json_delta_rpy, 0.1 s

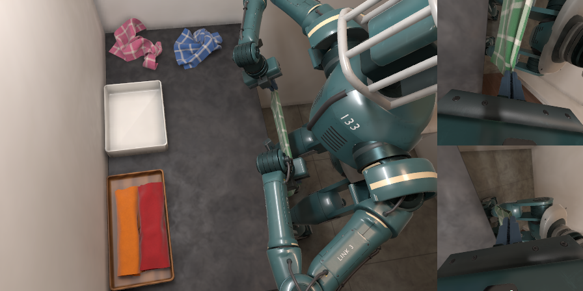R 179 -228 139, -55 0 -84, -84 -1 55, 2. L 182 99 136, -53 -1 -85, -85 0 53, 2. Camera 511 372 1063, -12 -40 -91, -99 15 6

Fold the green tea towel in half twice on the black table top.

{"right": {"position": {"x": -1.5, "y": 0.0, "z": -3.5}, "rotation": {"roll": 0.1, "pitch": 0.8, "yaw": 0.0}, "grip": 0.00}, "left": {"position": {"x": -1.6, "y": -0.1, "z": -3.6}, "rotation": {"roll": -0.1, "pitch": 0.5, "yaw": -0.2}, "grip": 0.00}}
